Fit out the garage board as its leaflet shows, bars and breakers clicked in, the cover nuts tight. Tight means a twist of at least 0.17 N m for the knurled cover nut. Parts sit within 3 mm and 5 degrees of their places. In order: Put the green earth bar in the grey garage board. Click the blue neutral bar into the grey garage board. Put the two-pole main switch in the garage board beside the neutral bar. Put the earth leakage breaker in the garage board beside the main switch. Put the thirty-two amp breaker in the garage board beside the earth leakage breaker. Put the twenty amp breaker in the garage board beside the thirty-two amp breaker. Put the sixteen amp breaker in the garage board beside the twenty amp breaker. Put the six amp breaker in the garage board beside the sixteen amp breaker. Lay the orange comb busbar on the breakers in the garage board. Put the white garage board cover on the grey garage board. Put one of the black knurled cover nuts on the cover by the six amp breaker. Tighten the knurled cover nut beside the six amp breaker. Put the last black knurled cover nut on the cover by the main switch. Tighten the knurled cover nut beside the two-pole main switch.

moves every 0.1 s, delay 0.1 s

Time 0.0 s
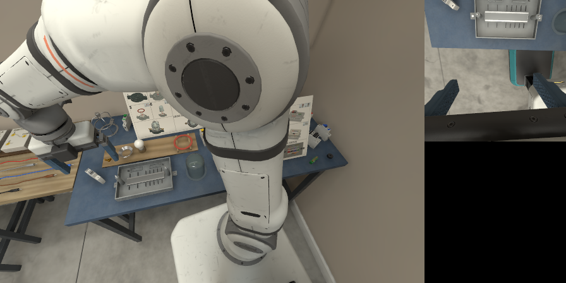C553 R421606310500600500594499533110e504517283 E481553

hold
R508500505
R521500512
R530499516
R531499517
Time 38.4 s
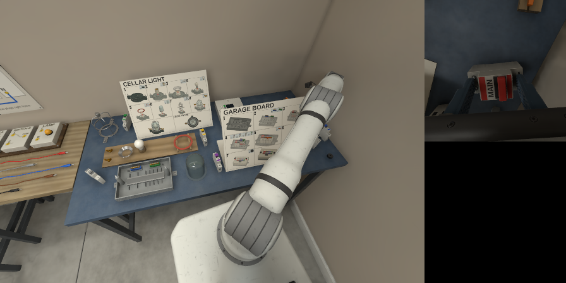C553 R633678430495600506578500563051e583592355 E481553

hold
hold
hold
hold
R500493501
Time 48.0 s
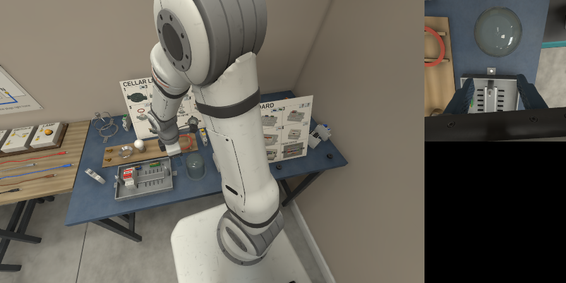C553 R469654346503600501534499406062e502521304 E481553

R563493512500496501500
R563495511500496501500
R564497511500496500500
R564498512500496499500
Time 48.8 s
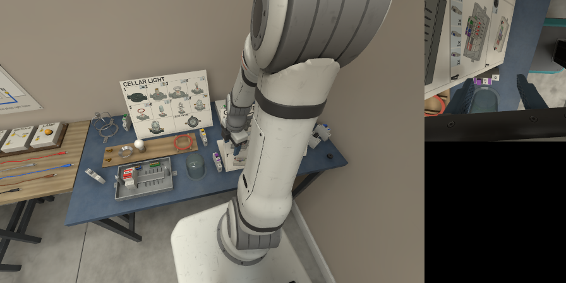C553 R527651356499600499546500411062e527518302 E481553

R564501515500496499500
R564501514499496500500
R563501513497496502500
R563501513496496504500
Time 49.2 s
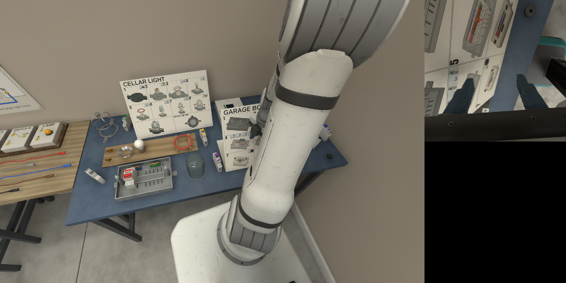C553 R551651361498600499551500414062e535520308 E481553

R563501512495497505500
R562501511495497506500
R562501510495496506500
R563500509495496505500
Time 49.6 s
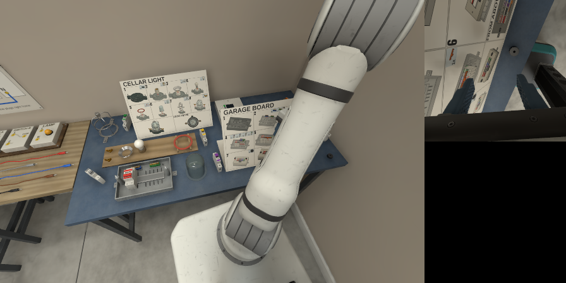C553 R578651366490599492556499417062e550526317 E481553

R563500509496497504500
R563501510497497503500
R562503513499497502500
R560505518500496501500
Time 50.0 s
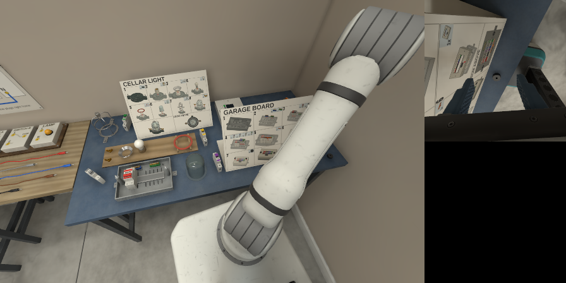C553 R608651371483597484561498420062e571541326 E481553

R550510529500496501500
R538516539501496500500
R520522539501497500500
R504524532
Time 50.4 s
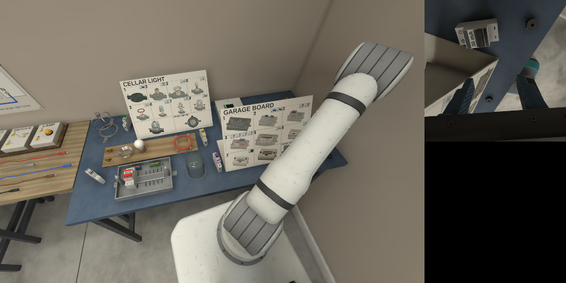C553 R628656384482597484565500424062e582558336 E481553

R497521520501499499500
R498515509
R499507502
R500502500
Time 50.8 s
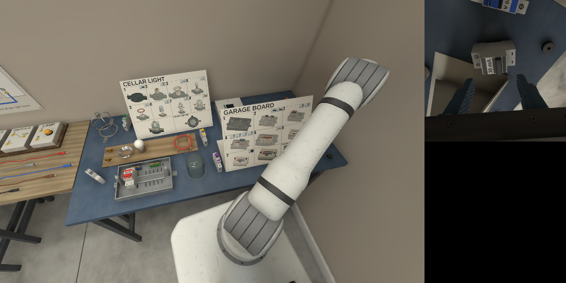C553 R628664391482597484566500425062e583564340 E481553

R499500500500500500500
hold
R500500500
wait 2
R500505500
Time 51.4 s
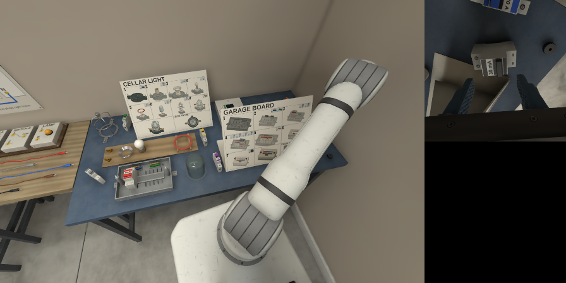C553 R628664391482597484566500425062e583564340 E481553

R500512501
R501521501
R501525501
R501522500
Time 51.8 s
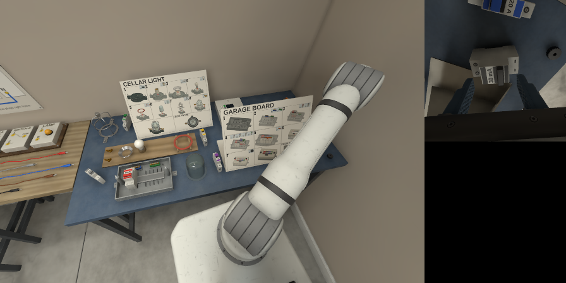C553 R628672392482597484566500425062e585569342 E481553

R500516500500500500471
R500508500
R500503500
hold
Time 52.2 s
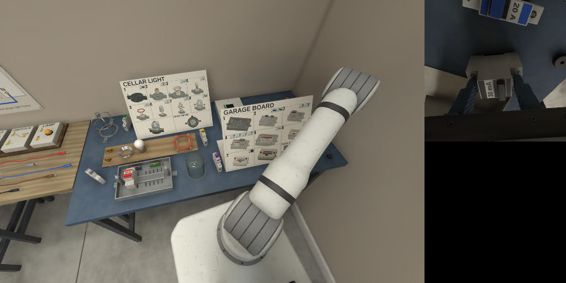C553 R628677392482597484566500425048e586571343 E481553

hold
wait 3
R500493500
R501485498
R504472492
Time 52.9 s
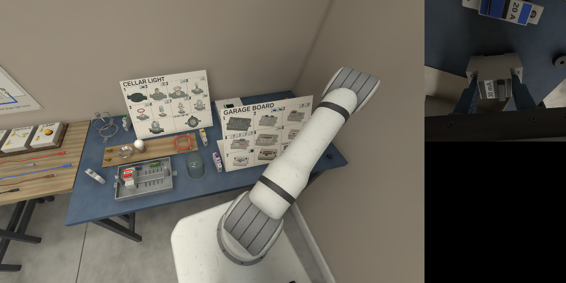C553 R628676391482597484566500425044e586571343 E481553

R508462482500501500500
R507457469500503500500
R501457460499503499500
R482463461499503499500
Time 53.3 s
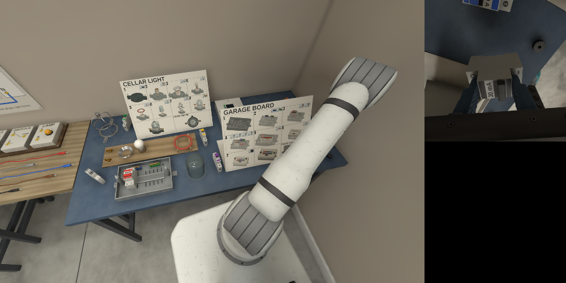C553 R631662384482597485564500424044e584560335 E481553

R461471467500504498500
R447479477501504497500
R440484485501504497500
R438489490502503497500
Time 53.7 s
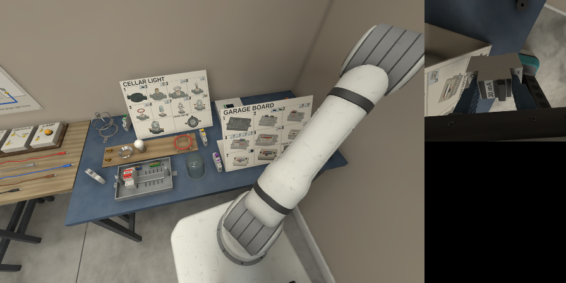C553 R617649370485598486560498420044e572540324 E481553

R438491492503503496500
R438491492504504495500
R438492493504504495500
R438492493504503495500
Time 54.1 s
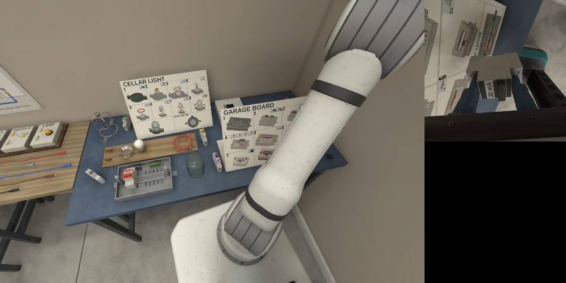C553 R587644365492599492555498416044e549524312 E481553

R438492492504503495500
R438492491504504496500
R438492490504504497500
R437492490502504499500
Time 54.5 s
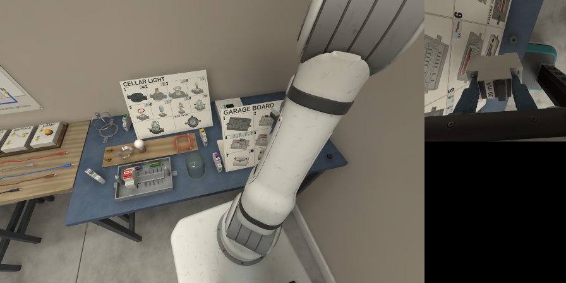C553 R560641361500600499550499413044e533517299 E481553

R436493490501504500500
R436495490500504501500
R436495490500504501500
R436496491500504501500
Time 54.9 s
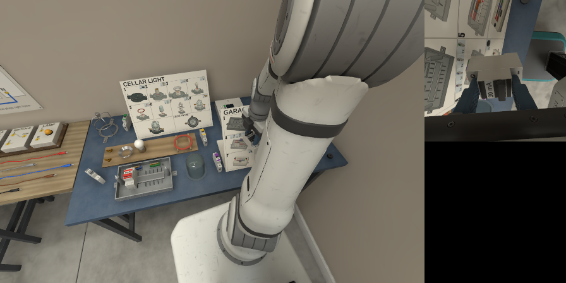C553 R532639356501600500545500411044e525515290 E481553

R435497491499504501500
R434499492499504503500
R434500492499504505500
R434501491498504507500
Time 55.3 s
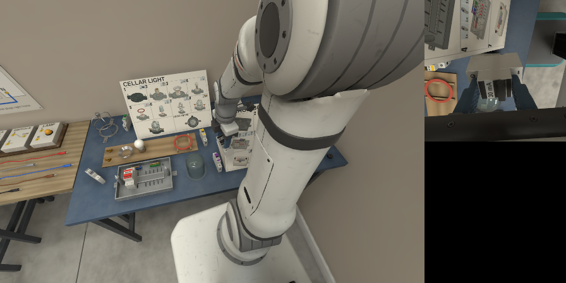C553 R508638353500600500540500408044e522515288 E481553

R434502491498505508500
R434504491498505509500
R434505490497504509500
R434506490497504509500
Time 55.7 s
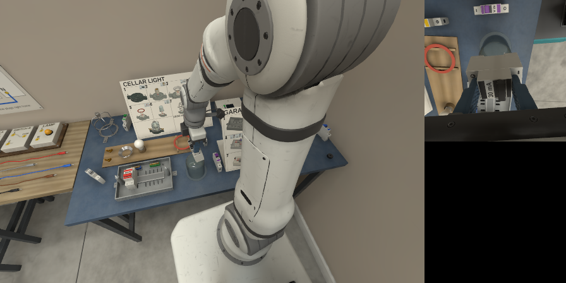C553 R476640348488599497533501405044e514516293 E481553

R435507490498504508500
R435507490498503506500
R435508489498503504500
R436509489499504503500
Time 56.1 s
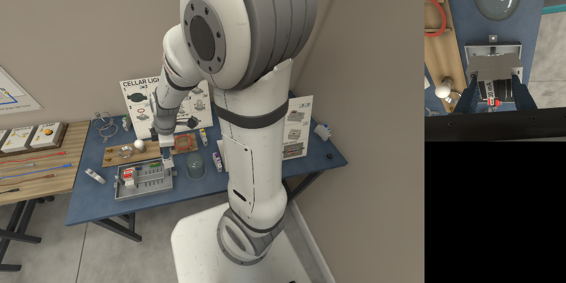C553 R452643344479598495528501404044e506519298 E481553

R438510490499504502500
R448513491499503501500
R460515494499502500500
R476515497
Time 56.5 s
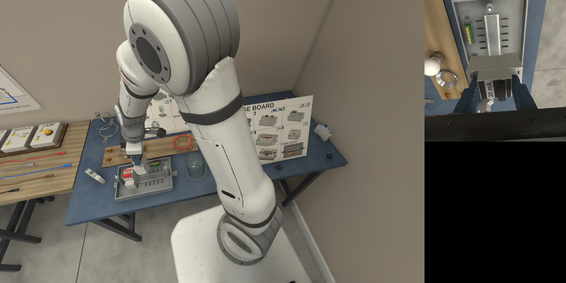C553 R425649339478597495522500403044e488525304 E481553

R489512499
R497507500
hold
hold
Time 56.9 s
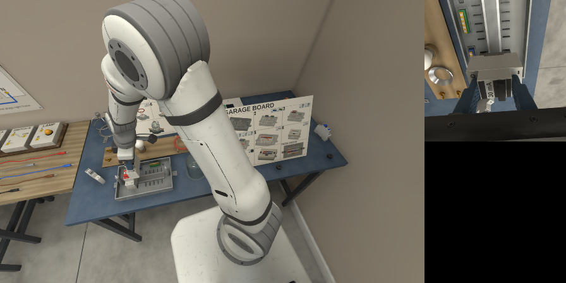C553 R420653338477597494522500402044e485528305 E481553

hold
hold
R500505500
R500513500
R499524499
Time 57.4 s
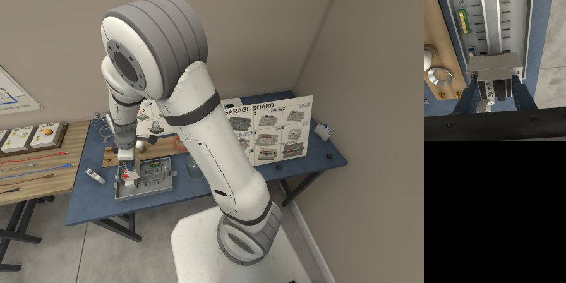C553 R420655338477597495522500402044e484528306 E481553

R499532499
R500532499
R500528499
R500521499
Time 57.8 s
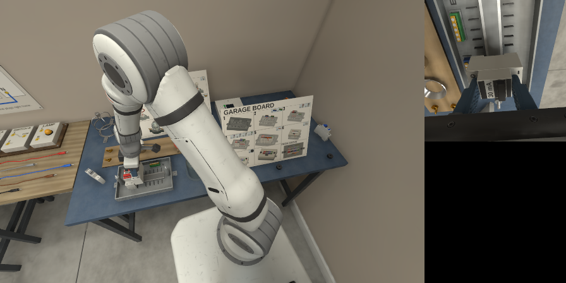C553 R420668338477597494522499402044e477534310 E481553

R500516500
R500511500
R501509500
R500508500
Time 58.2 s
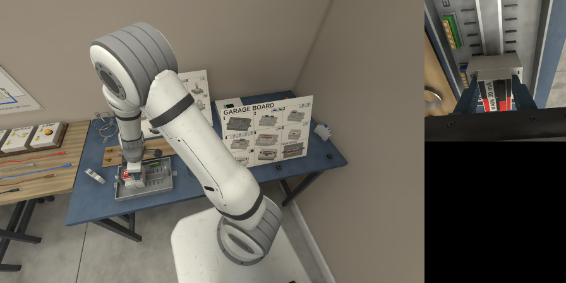C553 R420675338477597494522500402044e472538314 E481553

R501510500
R501513500
R501517500
R501517500
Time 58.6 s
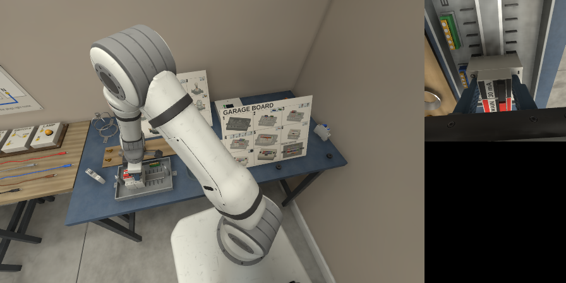C553 R419676338476597494522500402044e471539315 E481553

hold
hold
R502507500
R502499500
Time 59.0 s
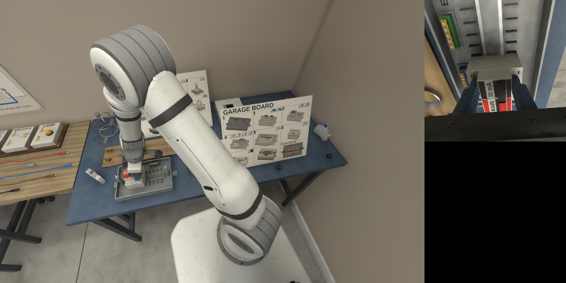C553 R419675338476597494522500402044e471539315 E481553

R502498500
hold
R502497500
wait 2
R502498500
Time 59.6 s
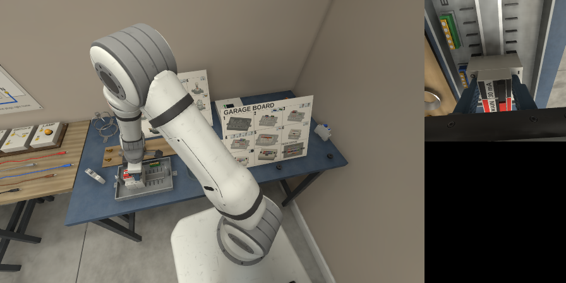C553 R420675338476597494522500402044e472539314 E481553

R502500500500500498510
hold
hold
hold
hold
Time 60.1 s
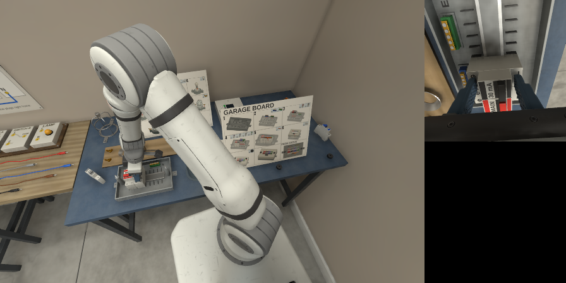C553 R420675338477597494522499402054e471539314 E481553

R500500500500500500500
R500500500
hold
hold
R500493500
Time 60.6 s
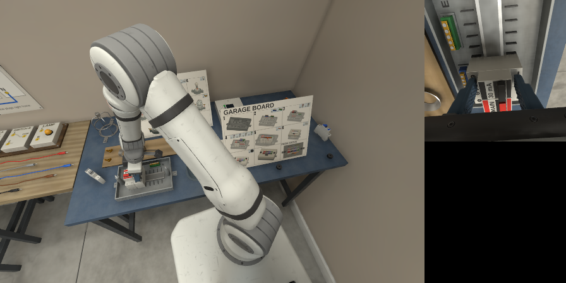C553 R420675338477597494522499402054e471539314 E481553

R500484500500499500500
R503472500502493500500
R508464502504485501505
R519463504506475501500
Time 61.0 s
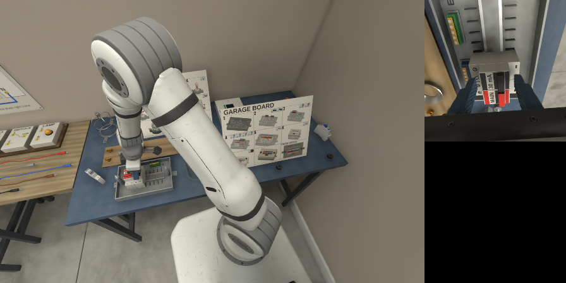C553 R421667338477597495529502404054e479532310 E481553

R529467507507468500508
R534476508508464500500
R537484508509462499500
R537489509509460498500
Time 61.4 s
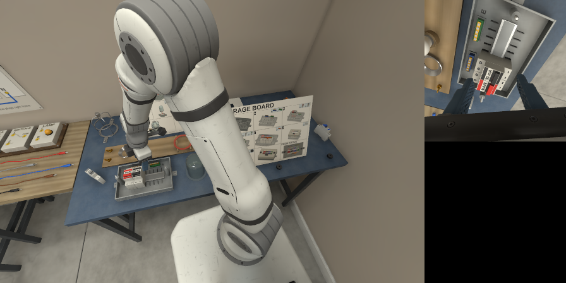C553 R433654341479598495571512430062e492525305 E481553

R536492509508460497500
R536495508508459496500
R535497508508459496500
R534498508507459495500
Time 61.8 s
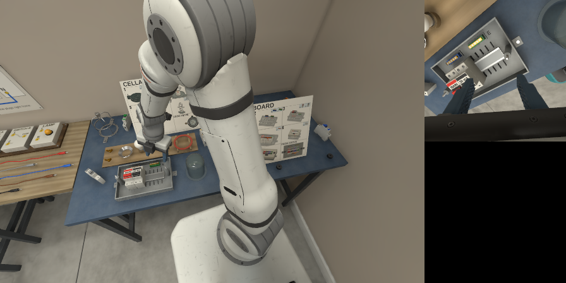C553 R450651345486599497598514486062e500522304 E481553

R534498508506459494500
R534499508505459494500
R535500508504459494500
R535501508503459494500
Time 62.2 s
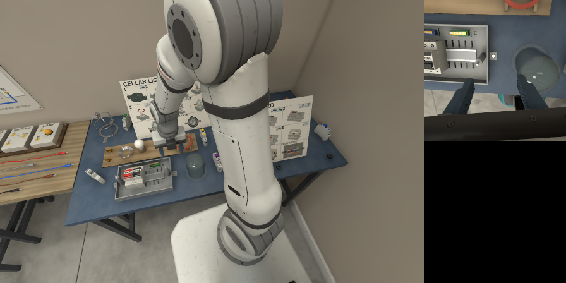C553 R463650348494600499591506540062e503520303 E481553

R535501508502459494500
R536501508501459494500
R538501509501459494500
R539502509500459495500
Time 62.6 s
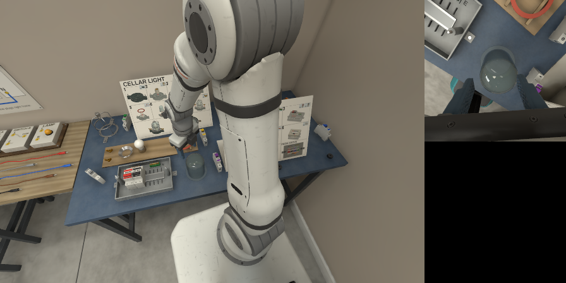C553 R478651351502600500551499586062e508520303 E481553

R541504509499460496500
R543507510499463497500
R543512510498466498500
R531522507498475498500
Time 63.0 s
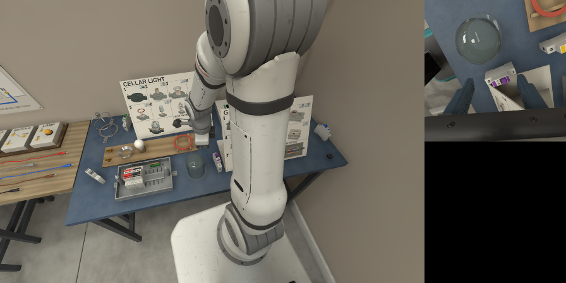C553 R496653355507600502493498600062e513519304 E481553

R517529504499486499500
R507525502500494499500
R502516500
R500508499
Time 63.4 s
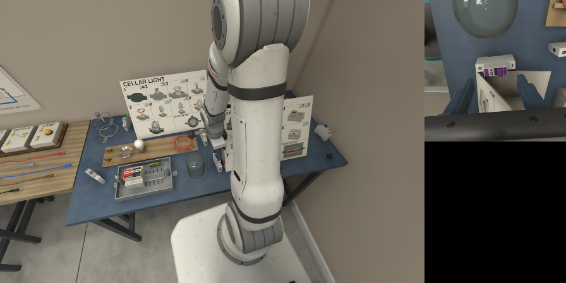C553 R506664357508600502468501595062e513523316 E481553

hold
hold
hold
hold
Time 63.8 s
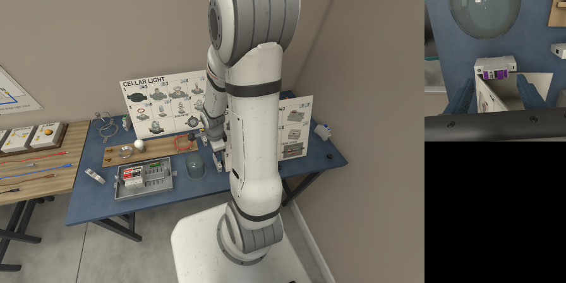C553 R505665357508600502468501595062e513524317 E481553

R500506500
R501513500
R501521501
R501525500
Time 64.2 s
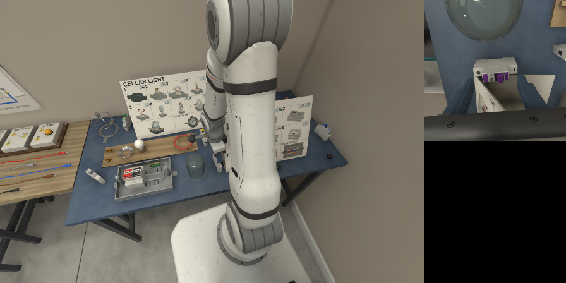C553 R506670358508600502468501595062e511527322 E481553

R500523500
R500517499500500500471
R500508499
hold
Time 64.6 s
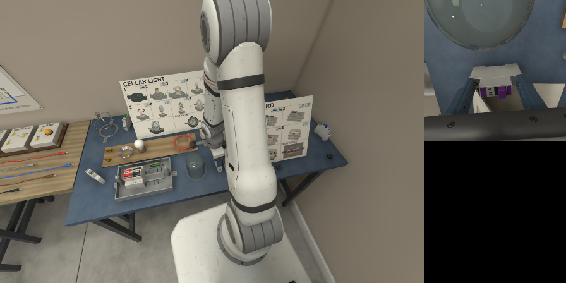C553 R506678357508600502468501595056e509531329 E481553

hold
R500500500
hold
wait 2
R500493500
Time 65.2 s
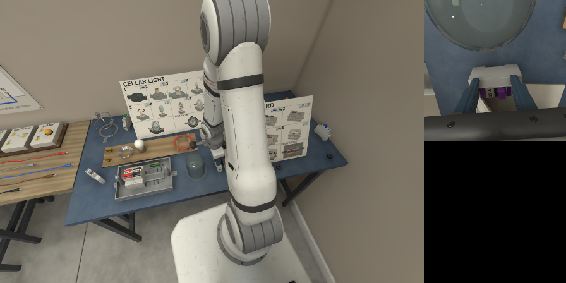C553 R506678357508600502468501595044e509531330 E481553

R500484500
R501470500
R500457500
R498447500501505501500
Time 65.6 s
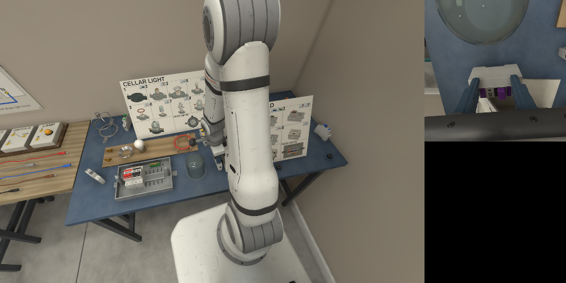C553 R506671357508600502468501595044e511527322 E481553

R494444499501512502500
R484452496501523502500
R473464494501533502500
R467476493501538503500
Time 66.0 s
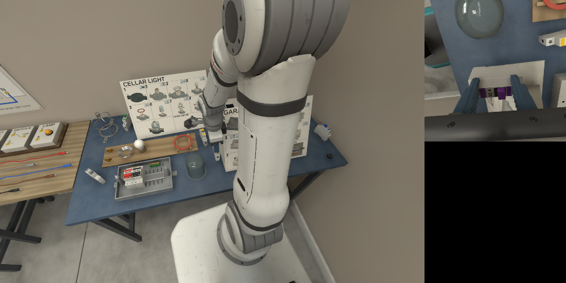C553 R501647356506600502494498600044e517517298 E481553

R466484493500540503500
R466490493500541503500
R466494493501541503500
R466496492500541503500
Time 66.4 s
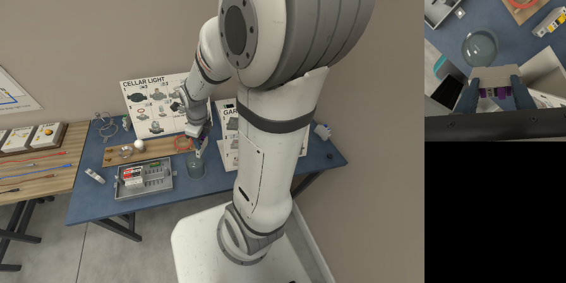C553 R486640353504600501552497585044e515517294 E481553

R468497492500541504500
R469498493499542503500
R469499493499542503500
R469500493499542503500
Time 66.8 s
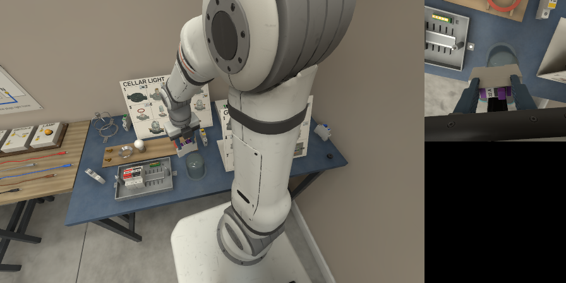C553 R472639350500600500592500538044e511517295 E481553

R469500493498542503500
R468500493497542503500
R468500493497542502500
R467501492497541502500
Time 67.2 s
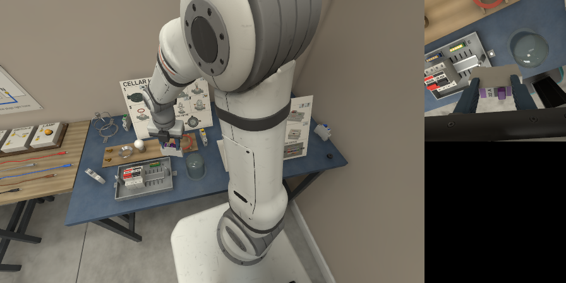C553 R458639347496600499597504476044e506518297 E481553

R466501492497541502500
R465502492497541501500
R463504491497540501500
R461508490497538501500
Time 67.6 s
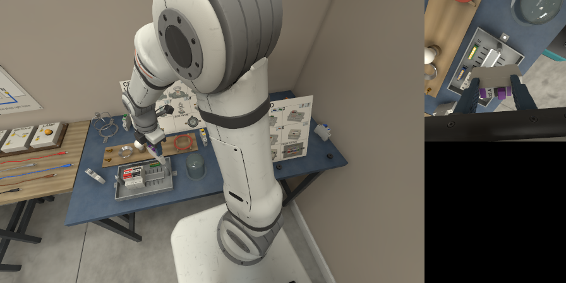C553 R445640344494600498570503429044e500520298 E481553

R461513490497535500500
R472521493498526500500
R485528497499515501500
R495524499499507501500
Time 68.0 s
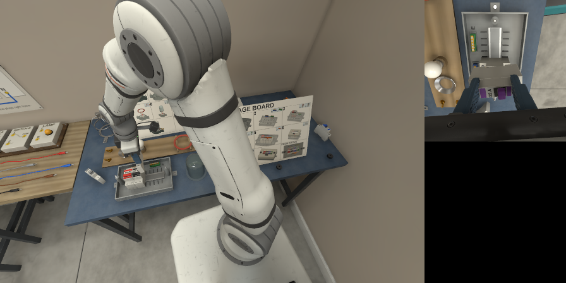C553 R429647340493600498525500403044e487526303 E481553

R499516500
R500507500
hold
R501500499
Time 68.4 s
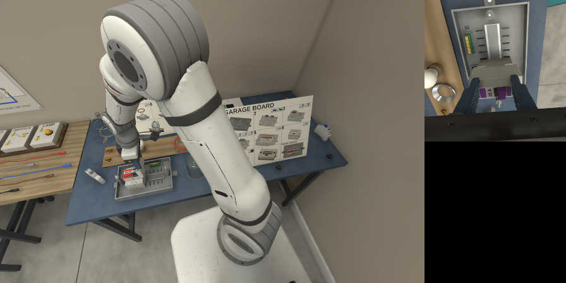C553 R428654340492600498522499402044e484527305 E481553

hold
hold
hold
R500505500
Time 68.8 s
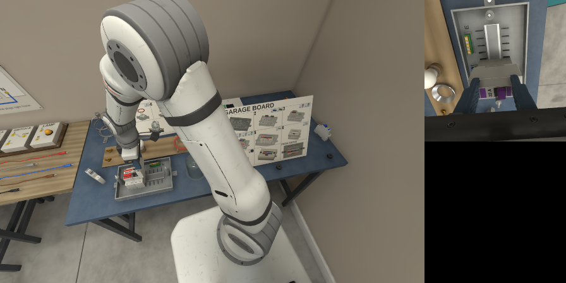C553 R428654339492600498522499402044e484527305 E481553

R500512500
R500523501
R500531501
R500533500
